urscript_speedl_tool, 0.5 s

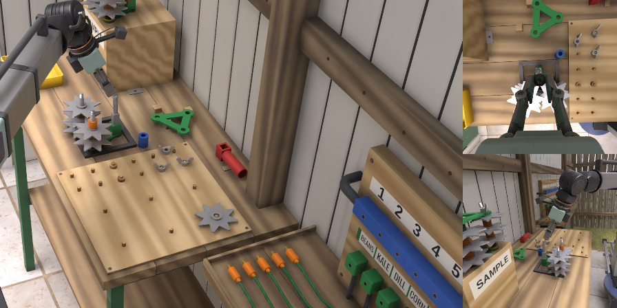R -203 1060 1579, 38 90 19, 45 0 -89, 21. Base. Camera 1184, 6 62 79, 100 -10 0

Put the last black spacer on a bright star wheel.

speedl(in_tool([-0.075, -0.054, -0.039, 0.01, 0.16, -0.01]), a=5)
rq_move(231)
set_base([0.000, 0.000, 0.000])
